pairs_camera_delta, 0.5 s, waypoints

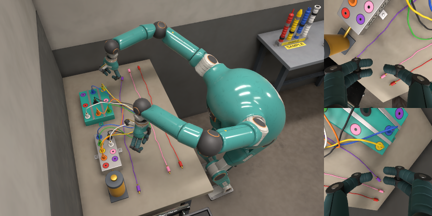R -291 -181 1507, -18 51 84, -80 -58 17, 20, tips 0 -20 129, 12 18 130, -12 18 130. L -93 173 1208, -6 76 65, 48 -55 68, 21, tips 0 19 130, 12 -19 130, -12 -18 130. Base. Camera 1162, 0 -65 -76

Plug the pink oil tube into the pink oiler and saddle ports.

R: position x=+52 y=-65 z=+113 rotation rx=+26.9 ry=-4.5 rz=-17.3 thumb thumb_x=+0 thumb_y=-1 thumb_z=+0 index index_x=+0 index_y=+0 index_z=+0 middle middle_x=+0 middle_y=+0 middle_z=+0 | L: position x=+87 y=+56 z=+10 rotation rx=-20.5 ry=+20.5 rz=-4.2 grip=-1 thumb thumb_x=+0 thumb_y=+0 thumb_z=-1 index index_x=+0 index_y=+0 index_z=+0 middle middle_x=+0 middle_y=+0 middle_z=+0 | base forward=+0 left=+0 turn_left=+0.0
